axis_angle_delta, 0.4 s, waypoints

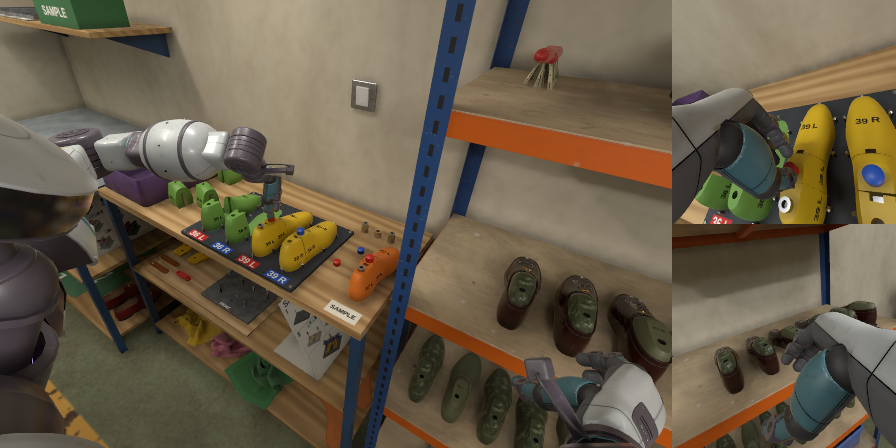R 689 -281 1082, 39 58 -72, 90 -38 19, 80, tips 21 8 153, 30 108 155, 6 108 154. L 582 455 986, -1 1 -100, -58 -81 0, 14, tips 21 -41 153, 30 -76 154, 5 -75 154. Base. Camera 268 -335 1514, 47 68 -57, 84 -54 4

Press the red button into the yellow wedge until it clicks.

right position: 0.0 0.0 0.0; gripper: 8.0; thumb: 0.0 0.0 0.0; index: 0.0 0.0 0.0; middle: 0.0 0.0 0.0
left position: 0.0 0.0 -0.3; gripper: 0.0; thumb: 0.0 -0.6 0.0; index: 0.0 0.8 0.0; middle: 0.0 0.8 0.0
base: 0.0 0.0 0.0
